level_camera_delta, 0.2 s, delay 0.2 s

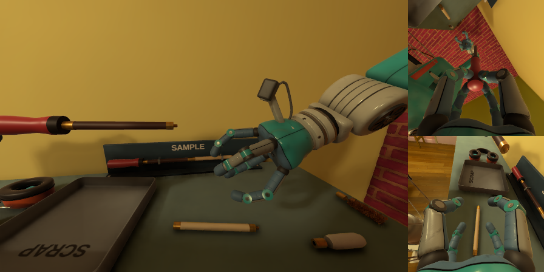R 38 112 204, -86 50 1, 31 52 79, 60, tips 0 -37 123, 36 0 123, 0 37 123, -36 0 123. L -313 35 194, 99 -1 15, -15 12 98, 21, tips 0 14 121, 15 0 121, 0 -20 122, -18 0 122. Base. Camera 1093, 0 24 97, 100 0 0

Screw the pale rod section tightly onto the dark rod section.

R491514496505510467499t500500500i500500500m500500500r500500500 L461499495399501485485t498482488i467491473m493544460r543494456
